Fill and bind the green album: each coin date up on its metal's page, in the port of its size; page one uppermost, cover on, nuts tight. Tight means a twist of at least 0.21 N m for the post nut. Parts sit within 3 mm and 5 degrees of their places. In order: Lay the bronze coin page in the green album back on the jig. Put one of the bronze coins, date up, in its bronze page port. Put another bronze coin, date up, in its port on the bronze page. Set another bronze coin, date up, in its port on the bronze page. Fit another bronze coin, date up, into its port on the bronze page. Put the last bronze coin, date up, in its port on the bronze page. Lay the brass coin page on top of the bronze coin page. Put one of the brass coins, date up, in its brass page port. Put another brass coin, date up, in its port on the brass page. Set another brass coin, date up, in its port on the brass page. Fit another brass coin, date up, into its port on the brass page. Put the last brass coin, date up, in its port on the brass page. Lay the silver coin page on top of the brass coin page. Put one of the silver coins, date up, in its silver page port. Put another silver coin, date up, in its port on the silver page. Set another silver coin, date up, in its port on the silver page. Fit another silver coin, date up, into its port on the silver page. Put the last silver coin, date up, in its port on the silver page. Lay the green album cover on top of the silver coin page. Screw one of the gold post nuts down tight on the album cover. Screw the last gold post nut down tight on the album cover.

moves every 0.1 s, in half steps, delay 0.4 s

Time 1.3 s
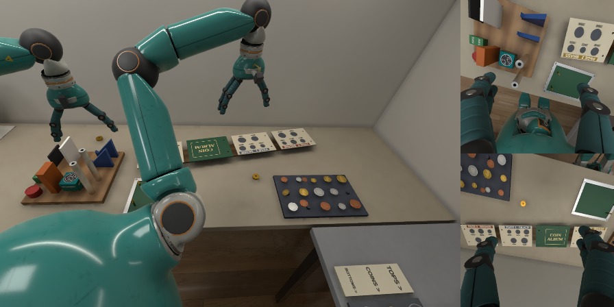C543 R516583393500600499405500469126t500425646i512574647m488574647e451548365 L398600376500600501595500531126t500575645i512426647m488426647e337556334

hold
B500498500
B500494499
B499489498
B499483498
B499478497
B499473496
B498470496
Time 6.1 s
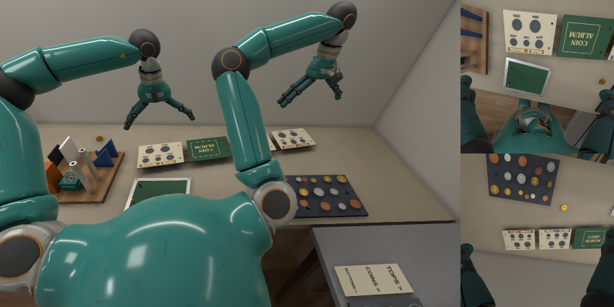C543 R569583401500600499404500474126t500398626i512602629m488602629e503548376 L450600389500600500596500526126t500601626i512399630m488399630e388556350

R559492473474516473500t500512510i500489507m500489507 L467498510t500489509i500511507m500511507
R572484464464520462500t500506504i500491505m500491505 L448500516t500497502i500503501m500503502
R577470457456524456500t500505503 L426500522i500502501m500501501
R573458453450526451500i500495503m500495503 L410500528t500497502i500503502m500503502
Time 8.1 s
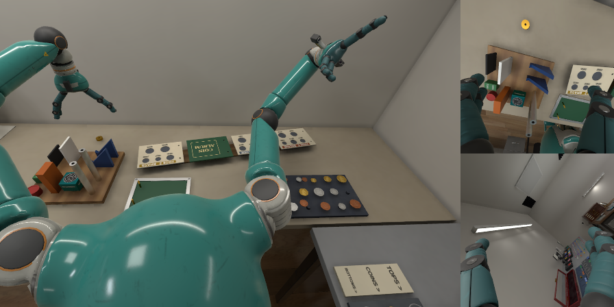C543 R581538396498453412439570464126t500414639i512585640m488585640e536602402 L376610412500600500596499526126t500588637i512413638m488413638e362570341

R448546562481558453500e579522469
R447550554488554447500e589512459
R444556549493548440500e593502451
R445562543496540435500e583486452
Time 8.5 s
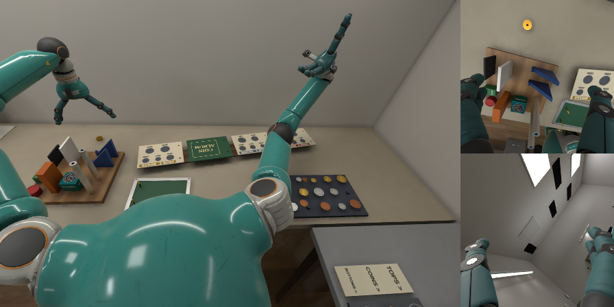C543 R568543413451436441443575466126t500414639i512585640m488585640e552614398 L375615413500600501596500526126t500588637i512413638m488413638e360574341

R450572540495532433500e574472454
R458578537491526431500e560466459 L500500500
R471586533485524431500e552460463
R485592532481522432500e541460467
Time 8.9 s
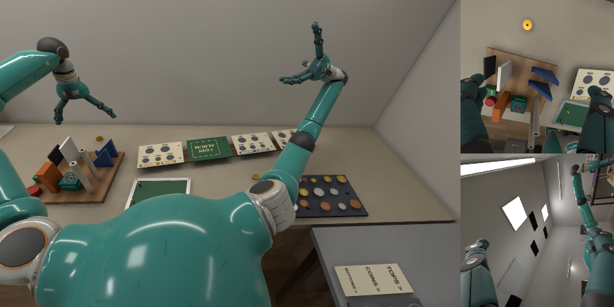C543 R555555425412461472467591477126t500414639i512585640m488585640e569617390 L375615412500600501596500526126t500588637i512413638m488413638e360573341

R501594531478522435500e533456471
R512598529475522437500e524462476
R525596526470526438500e523460475
R538594523469528440500
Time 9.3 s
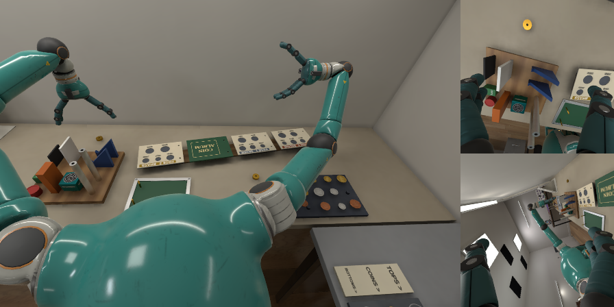C543 R547574433401508491511595471126t500414639i512585640m488585640e582611382 L375615412500600501596500526126t500588637i512413638m488413638e360574341

R550590520470532441500
R557586517471534443500
R566580515473536444500
R573572511474538443500
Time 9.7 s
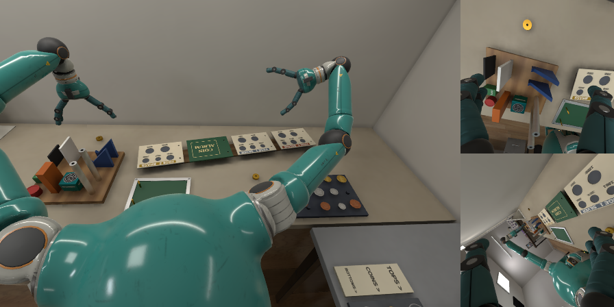C543 R551596439414551500544574448126t500414639i512585640m488585640e588602376 L375615412500600501596500526126t500588637i512413638m488413638e360574341

R580562507476540442500
R586554505479540442500
R585542503485538447500
R579528503489534451500
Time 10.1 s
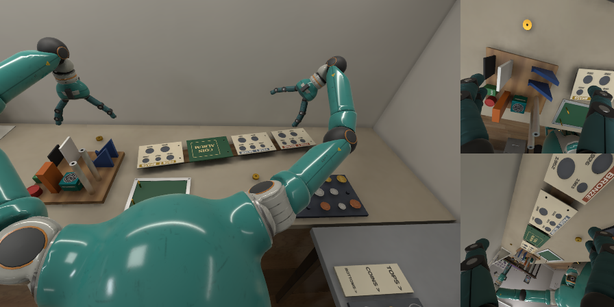C543 R565614443443582504551539423126t500414639i512585640m488585640e590598374 L375615412500600501596500526126t500588637i512413638m488413638e360574341

R565516499494528460500
R547508499496520471500
R528504499498512483500
hold
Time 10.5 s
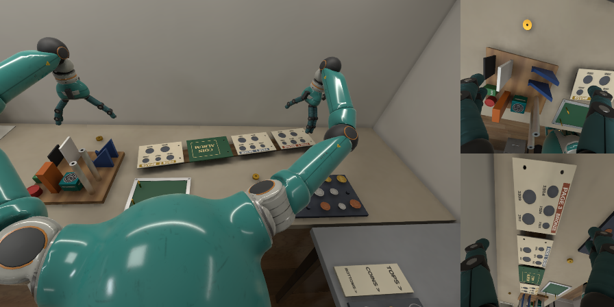C543 R584625443481598502536508407126t500414639i512585640m488585640e589596374 L375615412500600501596500526126t500588637i512413638m488413638e360574341

hold
R498498504499500498500
R499498511
R497510521500500500500
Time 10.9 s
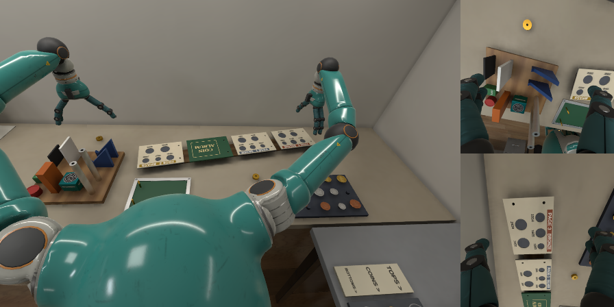C543 R593627443500600500524500403126t500414639i512585640m488585640e589595374 L375615412500600501596500526126t500588637i512413638m488413638e360574341

R497526524
R497546518
R501558510
R501554504
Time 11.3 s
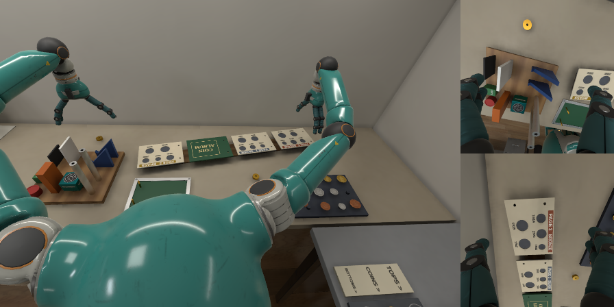C543 R593627445500600500524500403126t500414639i512585640m488585640e588595375 L375615412500600501596500526126t500588637i512413638m488413638e360574341

R500544503
R498530501
R500518500
R500508500
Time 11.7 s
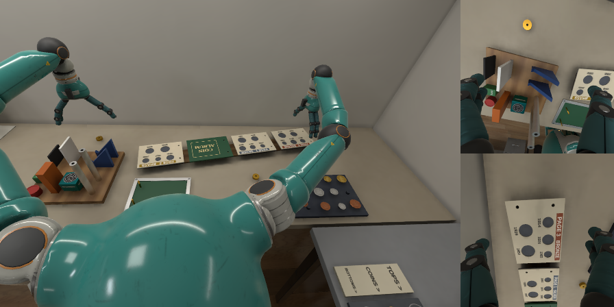C543 R593637448500600500524500403126t500414639i512585640m488585640e587598377 L375615412500600501596500526126t500588637i512413638m488413638e360574341

hold
R500500500
hold
hold
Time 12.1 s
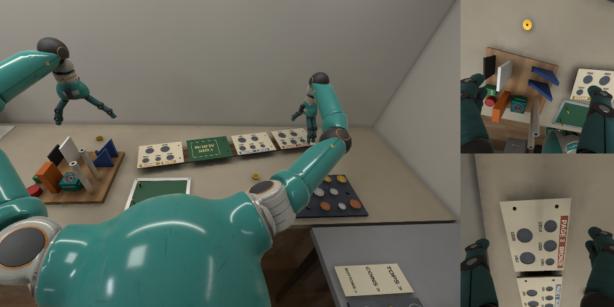C543 R593643448500600500524500403126t500414639i512585640m488585640e588601376 L375615412500600501596500526126t500588637i512413638m488413638e360574341

R500508500
R500518500
R498530501497500500500
R498536501
R498540501
R500538500t500505504i500496503m500496503
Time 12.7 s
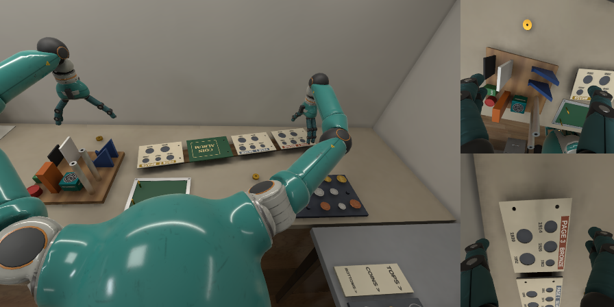C543 R593644448500600500524500403126t500414639i512585640m488585640e588601376 L375615412500600501596500526126t500588637i512413638m488413638e360574341

R500528500t500513506i500488507m500488507
R500514500t500514505i500488506m500488506
R500506500t500512503i500487504m500487504
Rt500503501i500489502m500489502
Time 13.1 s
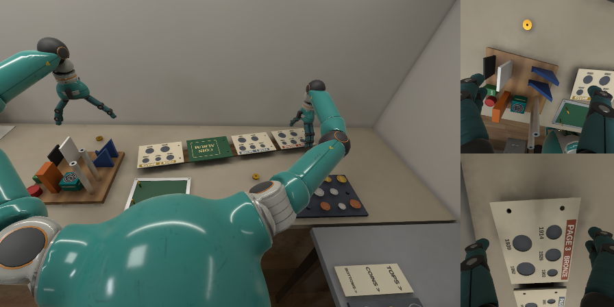C543 R593652449500600499524499403126t500414639i512585640m488585640e588604376 L375615412500600501596500526126t500588637i512413638m488413638e360574341

Rt500495499i500495502m500495502
Rt500508503i500490504m500490504
Rt500523506i500484505m500484505
Rt500527507i500482505m500482505
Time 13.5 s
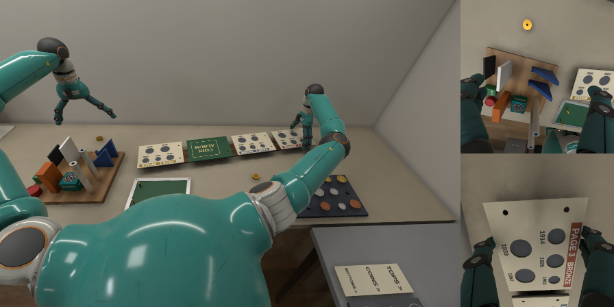C543 R593655448500600499524499403126t500427644i512573646m488573646e589605375 L375615412500600501596500526126t500588637i512413638m488413638e360574341

Rt500531507i500478503m500478503
Rt500531508i500476503m500476503
Rt500531507
Rt500530507
R500500500
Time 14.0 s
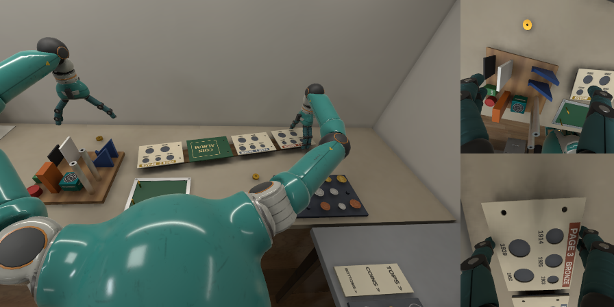C543 R593654449500600499524499403126t500425645i512570647m488570647e589605375 L375615412500600501596500526126t500588637i512413638m488413638e360574341

R500490500
R496480498
R480468489500490500500
R458462476500480500500
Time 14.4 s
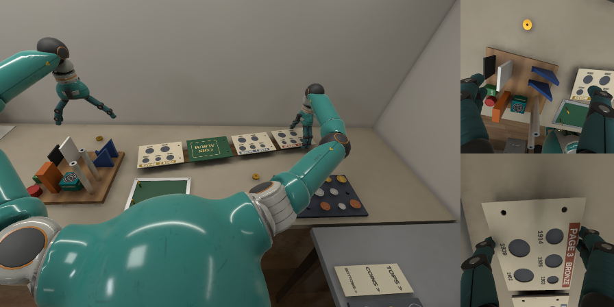C543 R593654448500600499524499403126t500425645i512569647m488568647e589605375 L375615412500600501596500526126t500588637i512413638m488413638e360574341

R435468461498468501500
R416480449500460503500
R403490444500452503500
R399494442498448501500
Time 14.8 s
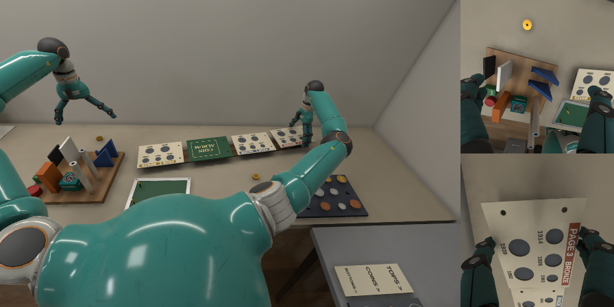C543 R590650447501600499529499404126t500425645i512568647m488568647e589604375 L375615413500600500596500526126t500588637i512413638m488413638e360574341

R399498442498446501500
R400498443500444503500
R400498443500442503500
R400498443498440501500
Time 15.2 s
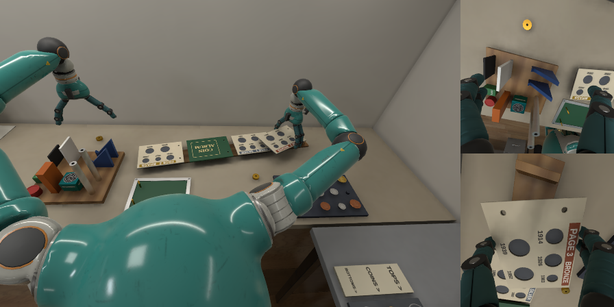C543 R572646436501600499557499418126t500425645i512568647m488568647e594599368 L375615412500600501596500526126t500588637i512413638m488413638e360574341

R399498442497440503500t500532507i500478503m500479503
R400500443497438503500
R399500445498438501500
R400500443498436501500e461524547
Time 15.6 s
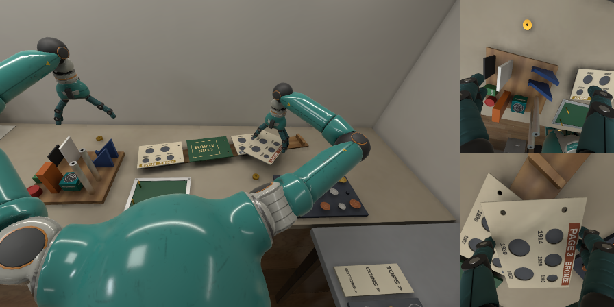C543 R550645424501600499585499448126t500425645i512568647m488568647e595597366 L375615412500600500596500526126t500588637i512413638m488413638e360574341

R400498443498436501500e453504549
R400498443498436501500e448496550
R399498442498436501500e437498555
R400500443497438500500e428498557
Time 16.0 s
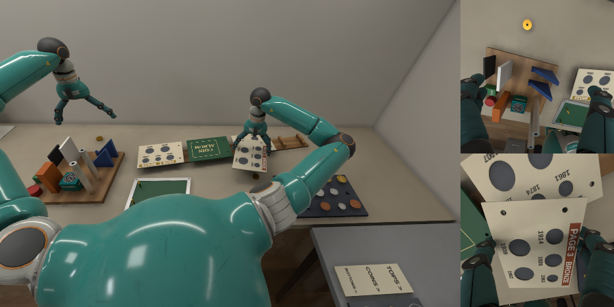C543 R529645412501600498600499491126t500425645i512569646m488569646e591603373 L375615412500600501596500526126t500588637i512413638m488413638e360574341

R400500443499438498500e419492557
R402500442500438500500e410486552
R402498442498440501500e405480546
R402498442497440500500e395478541
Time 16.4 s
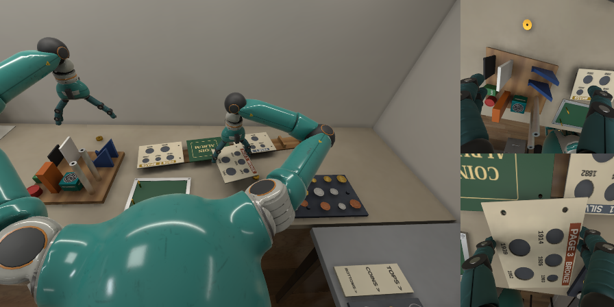C543 R507645400502600498592499538126t500425645i512569646m488569646e579604384 L375615412500600500596500526126t500588637i512413638m488413638e360574341

R400500443499442498500e385488536
R400500443500444500500e383490527
R400500443498446501500e384480516
R403500444498448501500e383484506
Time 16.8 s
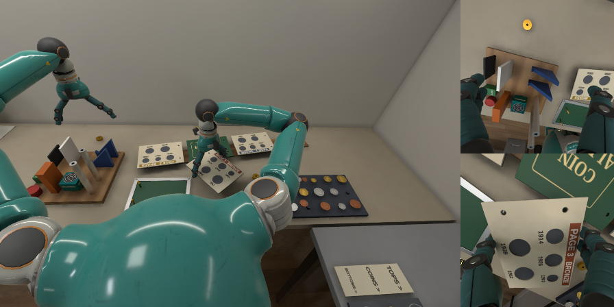C543 R486645388503600499566499575126t500425645i512569646m488569646e560601396 L375615412500600501596500526126t500588637i512413638m488413638e360574341

R406500447500452500500e384492498 L500498500500500500500
R413504449500458500500 L500500500
R426504458500466500500
R443506468500476500500
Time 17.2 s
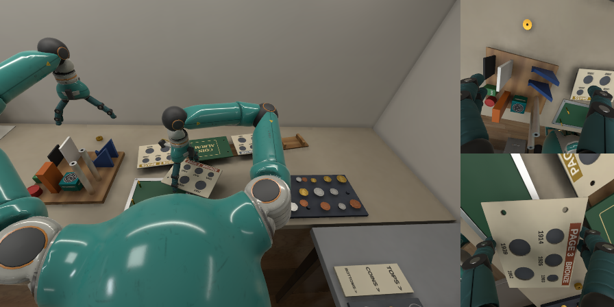C543 R465645376504600499529499596126t500425645i512569646m488569646e535597402 L375615412500600500596500526126t500588637i512413638m488413638e360574341

R462508477498484501500
R477510486498490501500
R490506495
hold
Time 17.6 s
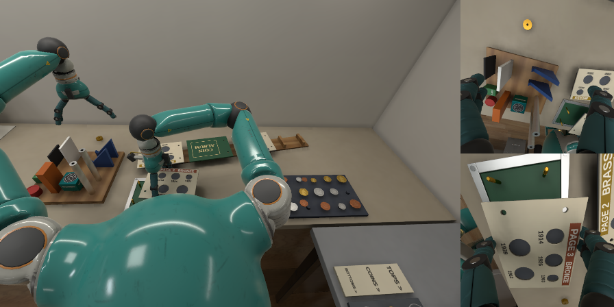C543 R447646366505600501501499600126t500425645i512569646m488569646e512597400 L375615412500600500596500526126t500588637i512413638m488413638e360573341

R500500500501500502500
hold
hold
R492500499499500498500
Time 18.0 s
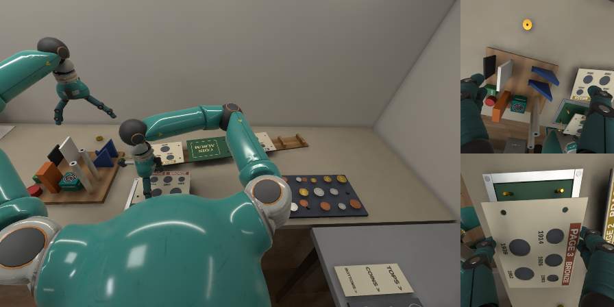C543 R443648363504600501494500600126t500425645i512569646m488569646e505598399 L375615412500600500596500526126t500588637i512413638m488413638e360573341

R483502499496500498500
R477504498
R479508500497500500500
R483508499497500500500
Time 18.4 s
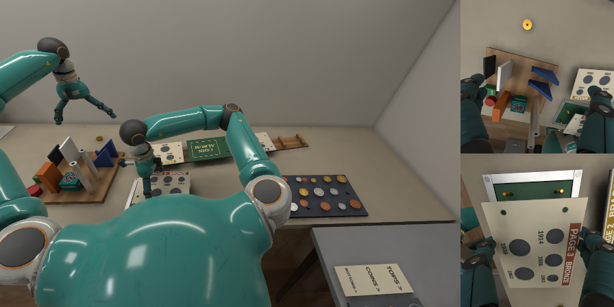C543 R443648363504600501494499600126t500425645i512569646m488569646e505598399 L375615412500600500596500526126t500588637i512413638m488413638e360573341

R489506499
R494506500498500501500
R497508500
R500510500
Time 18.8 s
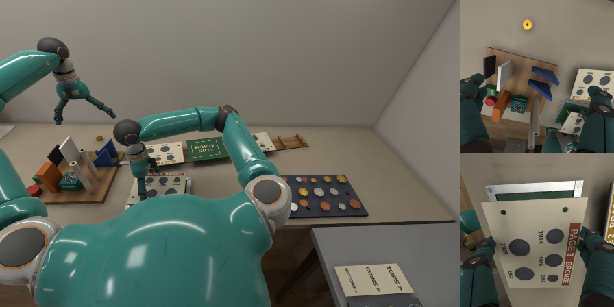C543 R438649363505600498494502600126t500425645i512569646m488569646e502599398 L375615412500600500596500526126t500588637i512413638m488413638e360573341

R500510500
R500514500
R500520500
R500522500
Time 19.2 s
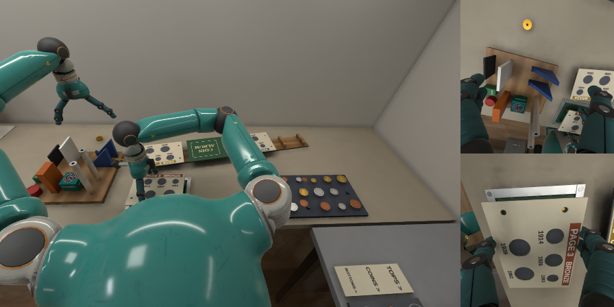C543 R437651363504600497494503600126t500425645i512569646m488569646e501600397 L375615412500600500596500526126t500588637i512413638m488413638e360573341

R500520500
R500514500
R500508500
R500504500
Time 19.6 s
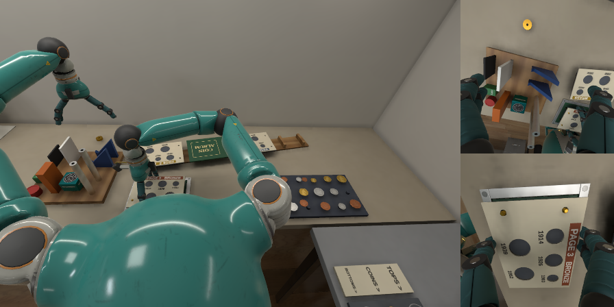C543 R437654363504600497494503600126t500425645i512569646m488569646e501602398 L375615412500600500596500526126t500588637i512413638m488413638e360573341

hold
hold
hold
Rt500515505i500488503m500489503
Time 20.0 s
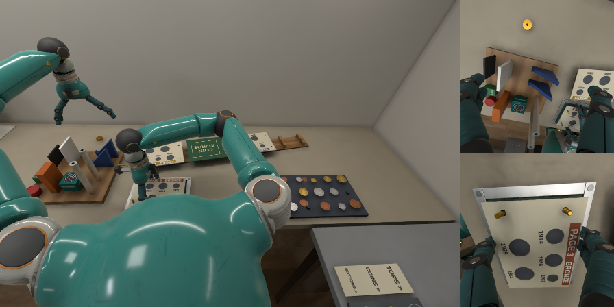C543 R437657363504600498494503600126t500425645i512569646m488569646e501604398 L375615412500600500596500526126t500588637i512413638m488413638e360573341

Rt500499500i500500501m500500501
Rt500499500i500501500m500502500
Rt500498499i500502500m500502500
Rt500498499i500503500m500503500
Rt500493496i500510497m500509497
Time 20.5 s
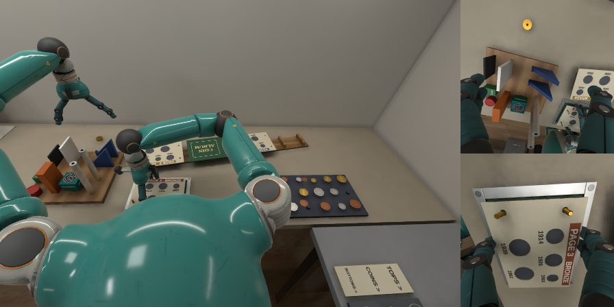C543 R437657363504600498494503600126t500424645i512569646m488569646e501604398 L375615412500600500596500526126t500588637i512413638m488413638e360573341

Rt500493496i500511496m500510496
Rt500496498i500507497
hold
Rt500501500
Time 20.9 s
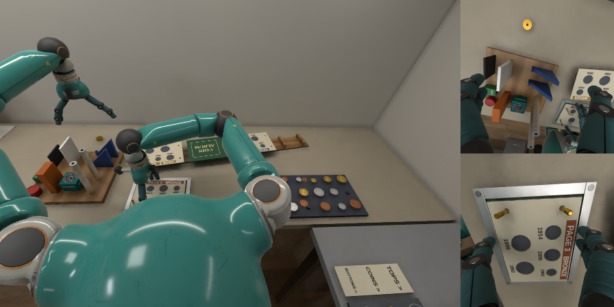C543 R437657363504600498494503600126t500421644i512573646m488573646e501604398 L375615412500600500596500526126t500588637i512413638m488413638e360573341

hold
hold
hold
hold
hold
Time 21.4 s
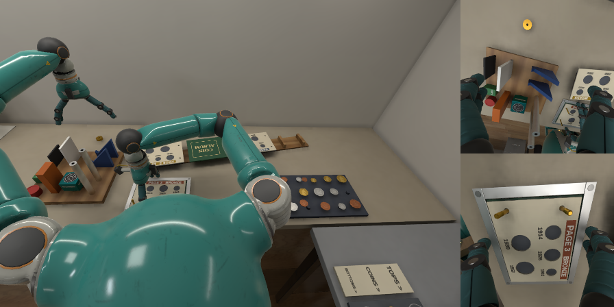C543 R437657363504600498494503600126t500417641i512582642m488582642e501604398 L375615412500600500596500526126t500588637i512413638m488413638e360573341

hold
R500492500
R500482500
R500466500
R500452500
R500448500
R500452500
R500466500
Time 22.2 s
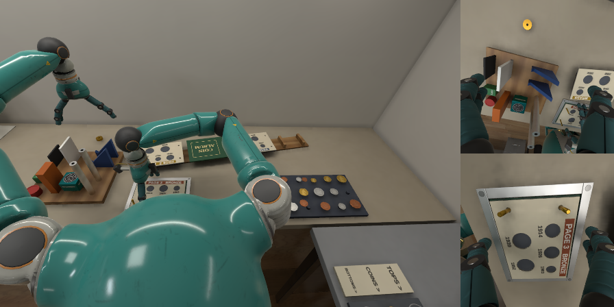C543 R437655363504600497494503600126t500417641i512582642m488582642e501603398 L375615412500600500596500526126t500588637i512413638m488413638e360573341

R500478500
R500490500
hold
hold
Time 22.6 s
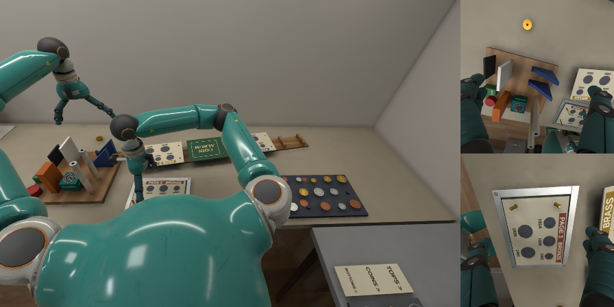C543 R437644363504600498494503600126t500417641i512582642m488582642e501597397 L375615412500600500596500526126t500588637i512413638m488413638e360573341

B499501499
B492505490
B481513475
B468522460
B460528450
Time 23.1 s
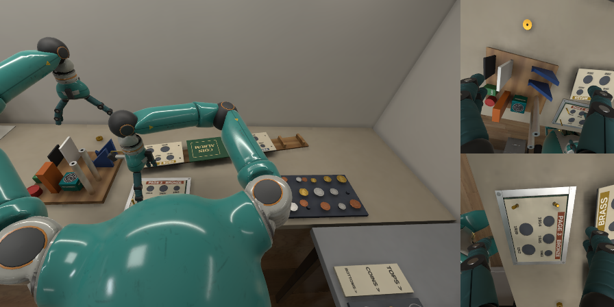C543 R437642363504600497494503600126t500417641i512582642m488582642e501596397 L375615412500600500596500526126t500588637i512413638m488413638e360573341

R498498494 B458530447
B463526453
B473519465
B487510482
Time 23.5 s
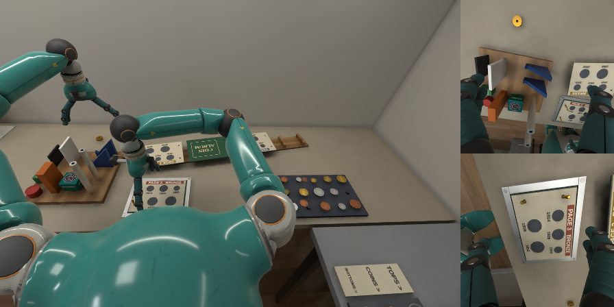C543 R441642355504600497503503600126t500417641i512582642m488582642e505596387 L383615410500600500598500518126t500588637i512413638m488413638e361573340

hold
hold
hold
hold
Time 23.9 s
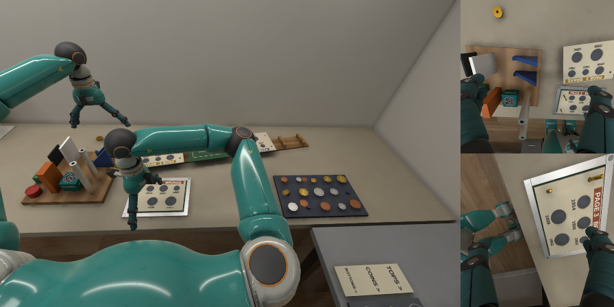C543 R443642342503600497515502599126t500417641i512582642m488582642e512596364 L392615404500600501600500506126t500588637i512413638m488413638e363573338

hold
hold
hold
hold
